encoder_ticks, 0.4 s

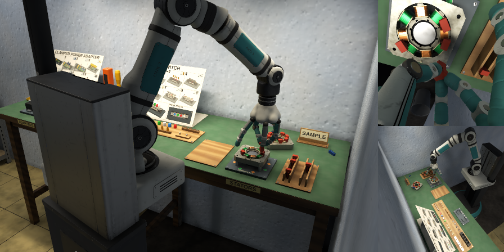R joints 23 18 111 1 51 91, 507 -190 126, 1 1 -100, -42 -91 -1, 8, tips 0 -12 146, 89 -29 145, 7 10 145, -7 10 145, -89 -29 145. Torso joints 630. Base. Camera -477 -632 644, 72 57 -40, 62 -78 0
2314,2250,3313,2056,2626,3080,8,0,-12,146,89,-29,145,7,10,145,-7,10,145,-89,-29,145,630,0,0,2048

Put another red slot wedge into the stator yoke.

2303,2253,3339,2064,2598,3214,0,0,8,132,89,-29,145,-1,-5,135,1,-4,135,-89,-29,145,630,0,0,2048
